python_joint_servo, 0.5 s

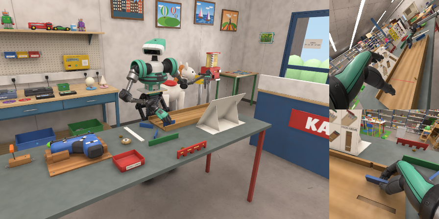R joints 18 40 -16 89 59 -47 18, 562 -252 44, 11 50 -86, 99 -6 9, 5, tips 15 35 124, 23 55 125, 6 55 125, -10 43 56, -22 41 51. L joints -2 39 38 106 106 -87 -55, 397 363 241, 32 -47 -82, -47 68 -57, 96, tips 15 12 123, 21 -106 124, 4 -106 125, -13 -107 122, -28 -104 102. Torso joints 339. Base. Camera 1751 -1271 697, -73 60 -33, 63 78 2
right.servo_j([0.316, 0.697, -0.274, 1.559, 1.037, -0.817, 0.315])
right.gripper.move(0.005)
right.move_thumb(0.015, 0.035, 0.124)
right.move_index(0.023, 0.055, 0.125)
right.move_middle(0.006, 0.055, 0.125)
right.move_ring(-0.010, 0.043, 0.056)
right.move_little(-0.022, 0.041, 0.051)
left.servo_j([-0.028, 0.685, 0.660, 1.851, 1.855, -1.526, -0.954])
left.gripper.move(0.096)
left.move_thumb(0.015, 0.012, 0.123)
left.move_index(0.021, -0.106, 0.124)
left.move_middle(0.004, -0.106, 0.125)
left.move_ring(-0.013, -0.107, 0.122)
left.move_little(-0.028, -0.104, 0.102)
torso.move(0.339)
base.move(0.000, 0.000, 0.000)

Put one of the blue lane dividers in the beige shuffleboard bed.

right.servo_j([0.365, 0.681, -0.285, 1.482, 1.102, -0.870, 0.290])
right.gripper.move(0.000)
right.move_thumb(0.015, 0.046, 0.120)
right.move_index(0.022, 0.050, 0.123)
right.move_middle(0.005, 0.049, 0.122)
right.move_ring(-0.010, 0.042, 0.056)
right.move_little(-0.021, 0.041, 0.051)
